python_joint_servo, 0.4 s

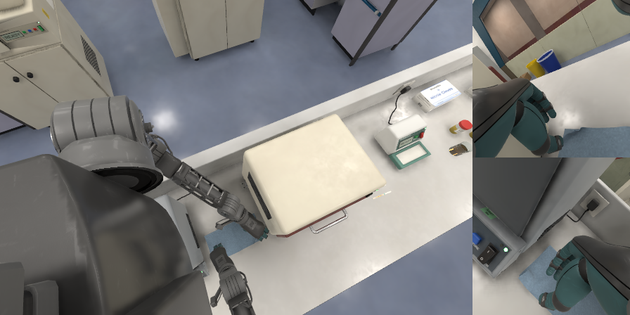R joints 24 29 -108 94 23 -32 -14, 86 -17 80, 5 -12 -99, -28 95 -13, 32, tips 15 24 125, 21 70 126, 4 70 125, -13 71 122. L joints -13 27 -48 88 25 -11 -19, 259 36 90, 12 -17 -98, -59 78 -21, 31, tips 15 -24 124, 21 -70 125, 4 -70 125, -12 -70 122. Torso joints 736. Base. Camera 178 53 1024, 12 34 -93, 95 -32 0
right.servo_j([0.418, 0.505, -1.885, 1.646, 0.404, -0.559, -0.238])
right.gripper.move(0.032)
right.move_thumb(0.015, 0.024, 0.125)
right.move_index(0.021, 0.070, 0.126)
right.move_middle(0.004, 0.070, 0.125)
right.move_ring(-0.013, 0.071, 0.122)
left.servo_j([-0.226, 0.466, -0.842, 1.537, 0.438, -0.194, -0.328])
left.gripper.move(0.031)
left.move_thumb(0.015, -0.024, 0.124)
left.move_index(0.021, -0.070, 0.125)
left.move_middle(0.004, -0.070, 0.125)
left.move_ring(-0.012, -0.070, 0.122)
torso.move(0.736)
base.move(0.000, 0.000, 0.000)

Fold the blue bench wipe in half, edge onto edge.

right.servo_j([0.492, 0.707, -1.864, 1.791, 0.465, -0.421, -0.201])
left.servo_j([-0.429, 0.544, -0.673, 1.872, 0.342, -0.510, -0.319])
